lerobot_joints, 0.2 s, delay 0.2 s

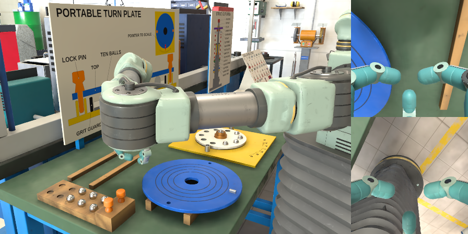R joints 119 68 -96 129 -111 122 -14, 342 -313 169, 0 0 -100, -83 -56 0, 40, tips 0 -28 133, 24 14 133, -24 13 133. L joints 85 80 -81 110 -127 116 52, 391 457 61, 0 -2 -100, 49 87 -1, 24, tips 0 20 133, 17 -10 133, -17 -11 133. Torso joints 292. Base. Camera -299 743 424, 82 -48 -31, -50 -87 1
{"right_j1.pos": 118.7, "right_j2.pos": 67.7, "right_j3.pos": -96.3, "right_j4.pos": 129.0, "right_j5.pos": -110.9, "right_j6.pos": 122.3, "right_j7.pos": -13.9, "right_grip.pos": 28, "right_thumb_x.pos": 0.0, "right_thumb_y.pos": -28.2, "right_thumb_z.pos": 133.0, "right_index_x.pos": 24.0, "right_index_y.pos": 13.8, "right_index_z.pos": 132.6, "right_middle_x.pos": -24.3, "right_middle_y.pos": 13.5, "right_middle_z.pos": 132.7, "left_j1.pos": 85.4, "left_j2.pos": 80.1, "left_j3.pos": -80.6, "left_j4.pos": 109.8, "left_j5.pos": -126.9, "left_j6.pos": 115.6, "left_j7.pos": 51.8, "left_grip.pos": 17, "left_thumb_x.pos": 0.0, "left_thumb_y.pos": 19.8, "left_thumb_z.pos": 132.8, "left_index_x.pos": 17.4, "left_index_y.pos": -10.5, "left_index_z.pos": 132.9, "left_middle_x.pos": -17.4, "left_middle_y.pos": -10.5, "left_middle_z.pos": 133.0, "t1.pos": 292.2, "forward.pos": 0.0, "left.pos": 0.0, "turn_left.pos": 0.0}

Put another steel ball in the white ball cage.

{"right_j1.pos": 118.6, "right_j2.pos": 67.7, "right_j3.pos": -96.3, "right_j4.pos": 129.0, "right_j5.pos": -110.9, "right_j6.pos": 122.3, "right_j7.pos": -13.9, "right_grip.pos": 28, "right_thumb_x.pos": 0.0, "right_thumb_y.pos": -28.8, "right_thumb_z.pos": 132.3, "right_index_x.pos": 24.2, "right_index_y.pos": 14.0, "right_index_z.pos": 132.7, "right_middle_x.pos": -24.5, "right_middle_y.pos": 13.6, "right_middle_z.pos": 132.8, "left_j1.pos": 85.2, "left_j2.pos": 85.8, "left_j3.pos": -80.8, "left_j4.pos": 93.0, "left_j5.pos": -128.3, "left_j6.pos": 115.6, "left_j7.pos": 30.8, "left_grip.pos": 17, "left_thumb_x.pos": 0.0, "left_thumb_y.pos": 19.7, "left_thumb_z.pos": 132.9, "left_index_x.pos": 17.3, "left_index_y.pos": -10.5, "left_index_z.pos": 133.0, "left_middle_x.pos": -17.3, "left_middle_y.pos": -10.5, "left_middle_z.pos": 133.0, "t1.pos": 292.2, "forward.pos": 0.1, "left.pos": -0.1, "turn_left.pos": 0.0}
